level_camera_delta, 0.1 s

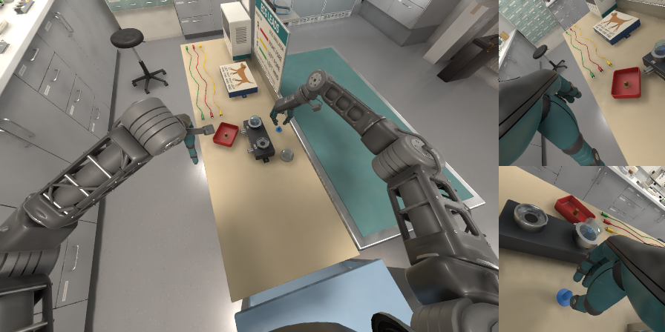R 141 572 523, 0 100 1, -99 0 15, 21, tips 15 29 125, 24 64 126, 7 64 125, -10 40 66. L -171 411 290, 0 100 0, 29 0 -96, 96, tips 15 12 123, 21 -106 124, 4 -106 125, -13 -107 122. Camera 624, 0 89 46, 100 0 0

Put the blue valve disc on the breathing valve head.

R500516497500500500498t500503500i500496500m500498500r500500500 L500500500
